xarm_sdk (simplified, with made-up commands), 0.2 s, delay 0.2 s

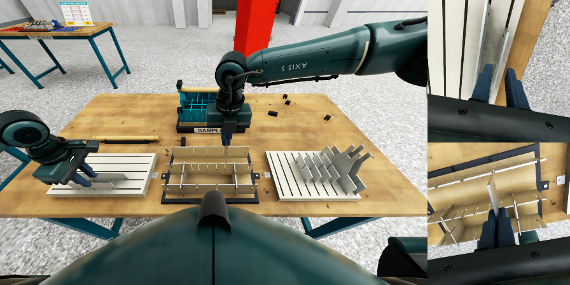R 417 -39 172, 0 0 -100, 0 -100 0, 2. L 327 380 98, 0 0 -100, -100 0 0, 20. Base. Head 0 48. Camera 108 0 507, 67 0 -74, 0 -100 0
right.set_servo_cartesian([416.8, -38.8, 172.3, 179.7, 0.0, 0.1])
right.set_gripper_position(17)
left.set_servo_cartesian([326.7, 380.3, 98.4, -180.0, -0.1, -89.9])
left.set_gripper_position(158)
base.move(0.0, 0.0, 0.0)
head.move(-0.1, 48.0)

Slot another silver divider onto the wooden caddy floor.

right.set_servo_cartesian([425.4, 53.0, 169.6, 180.1, -0.2, 0.1])
right.set_gripper_position(2)
left.set_servo_cartesian([326.7, 380.3, 98.2, -180.0, -0.2, -89.9])
base.move(0.0, -0.1, 0.0)
